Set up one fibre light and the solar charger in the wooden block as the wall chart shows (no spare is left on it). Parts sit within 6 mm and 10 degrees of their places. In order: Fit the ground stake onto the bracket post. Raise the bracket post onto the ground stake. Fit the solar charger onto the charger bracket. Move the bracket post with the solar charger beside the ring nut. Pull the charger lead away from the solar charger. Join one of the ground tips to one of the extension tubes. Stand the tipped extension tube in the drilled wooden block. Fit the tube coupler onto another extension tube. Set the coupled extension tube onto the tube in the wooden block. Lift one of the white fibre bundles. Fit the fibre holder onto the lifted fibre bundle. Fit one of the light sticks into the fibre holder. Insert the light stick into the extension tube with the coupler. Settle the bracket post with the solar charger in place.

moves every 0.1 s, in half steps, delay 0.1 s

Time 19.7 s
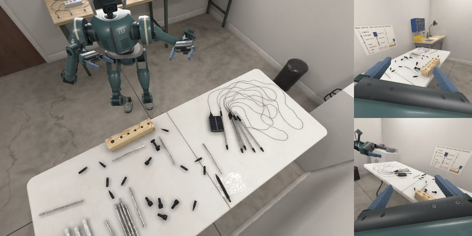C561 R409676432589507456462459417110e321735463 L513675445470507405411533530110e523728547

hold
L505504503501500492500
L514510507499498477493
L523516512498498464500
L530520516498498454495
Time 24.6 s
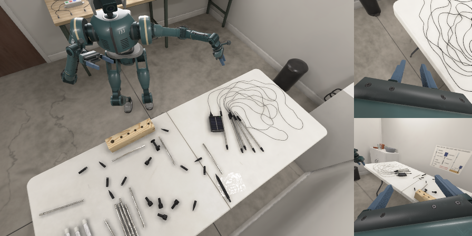C561 R409676432589507456462459417110e321735463 L605734504555582484472500404039e524713563

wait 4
B501502497
B503506492
B506510486
B508513480
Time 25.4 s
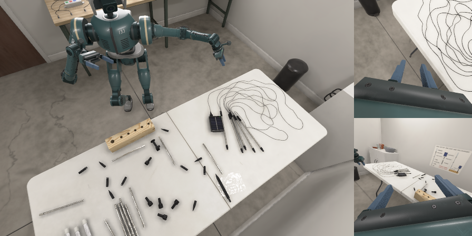C561 R409676431588507454460459418110e321735463 L607734499555582483470500404039e527713559

B510516475
B512520470
B514524466
B516527460
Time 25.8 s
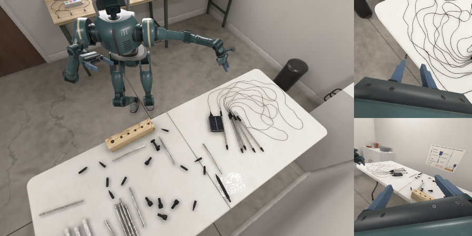C561 R408676426584507446453459421110e324735467 L612733477553582478462500407039e537713544

B517528457
B519530454
B520533451
B522535448
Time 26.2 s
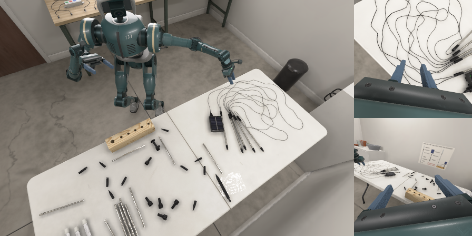C561 R407676420577507437444459428110e329735471 L615733447550582472452500412039e551713519

B523536445
B523536445
B523538442
B523538443
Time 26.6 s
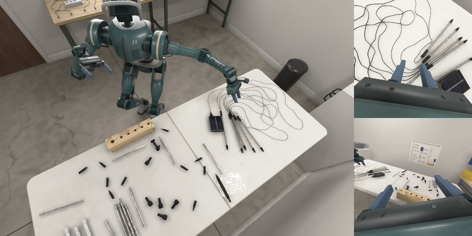C561 R405676412566507425433459438110e336735475 L614733404545582464438500422039e563713486

B524538442
B524537444
B523537444
B522536446
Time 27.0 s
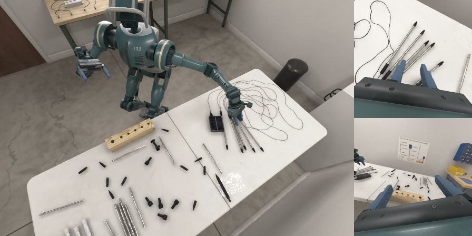C561 R401676405552507415424459450110e344735478 L606734361538582457425500433039e569713450

B521534449
B520532452
B518529455
B517527458
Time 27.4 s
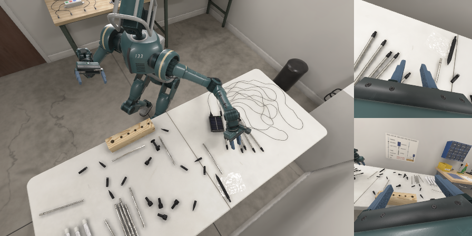C561 R397676398538507408417459462110e351735480 L593734324531582452416500445039e570713419

B515525463
B513522467
B511519473
B509515478
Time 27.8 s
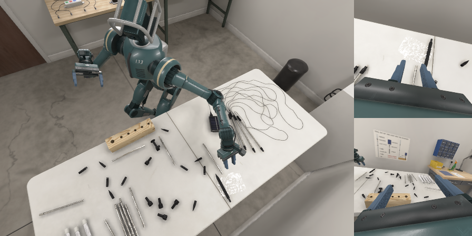C561 R393676394527507404413459472110e356735480 L579734298525582448410500456039e567713397

B507512482
B505508488
B502504494
hold
